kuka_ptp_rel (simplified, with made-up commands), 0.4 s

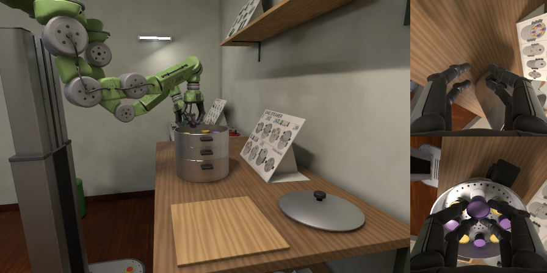R joints -30 11 72 28 121 146 131, 517 54 1076, 0 0 -100, 94 35 0, 32, tips 18 -24 146, 18 24 147, -18 8 147, -18 -8 147. L joints 21 -11 47 87 147 140 -100, 511 271 1024, 32 -23 -92, 75 -53 40, 30, tips 18 23 147, 18 -23 146, -18 -23 147, -18 23 146. Torso joints 808. Base. Camera 364 -1035 1242, 18 96 -21, 98 -19 -2

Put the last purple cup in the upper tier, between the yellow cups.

R: PTP_REL {A1 -0.34, A2 -1.10, A3 -6.87, A4 5.21, A5 3.61, A6 -5.45, A7 4.35}
R: GRIP(17.4)
L: PTP_REL {A1 0.02, A2 -0.05, A3 0.02, A4 0.05, A5 0.00, A6 0.02, A7 -0.02}
